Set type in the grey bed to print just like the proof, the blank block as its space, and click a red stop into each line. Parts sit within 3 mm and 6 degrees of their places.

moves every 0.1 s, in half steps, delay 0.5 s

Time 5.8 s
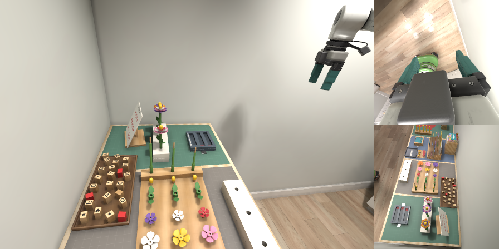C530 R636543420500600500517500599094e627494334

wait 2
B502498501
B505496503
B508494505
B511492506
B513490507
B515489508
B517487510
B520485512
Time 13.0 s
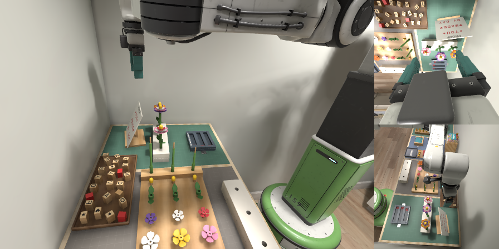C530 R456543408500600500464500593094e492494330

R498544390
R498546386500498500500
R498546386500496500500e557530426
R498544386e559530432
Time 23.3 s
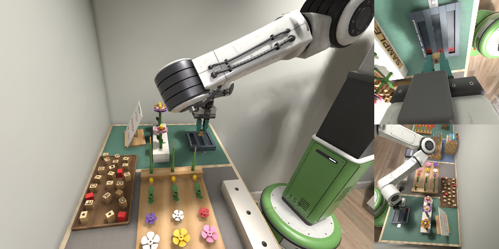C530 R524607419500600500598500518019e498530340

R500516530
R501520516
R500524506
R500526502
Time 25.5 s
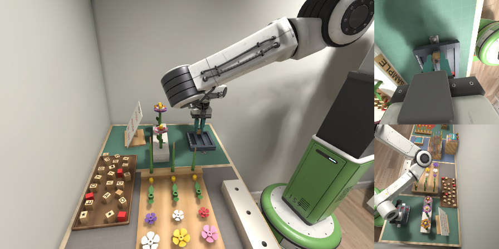C530 R523618438500600500599500516019e499536359

hold
hold
hold
hold
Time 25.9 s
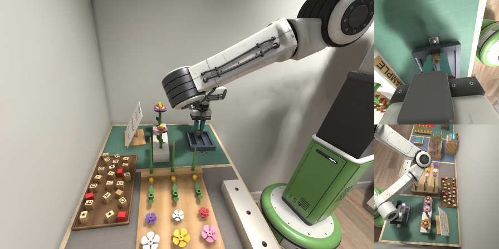C530 R523620439500600500599500516019e499537360

hold
hold
R500498500
hold
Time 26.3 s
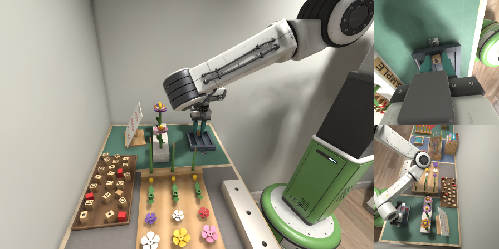C530 R523621439500600500599500516029e500538360

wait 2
R500492500
R500484500
R500474500
R500464498
R496452494500498500500
R493440488500496500500e489476481
R485424479500492500500e486470467
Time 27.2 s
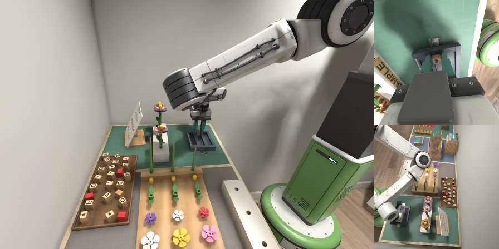C530 R523620439500600500599500516026e500538360

R476412466502486500500
R462410448502478500500
R451412431502472500500
R442420422502468500500e505454401
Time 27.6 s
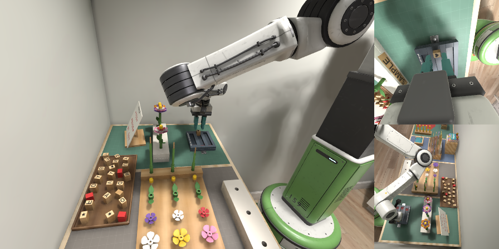C530 R523614439500600500599500516026e498534359

R438428416500466500500e515458397
R436438410500464500500e525462396
R433444406502464502500
R429452405502462502500
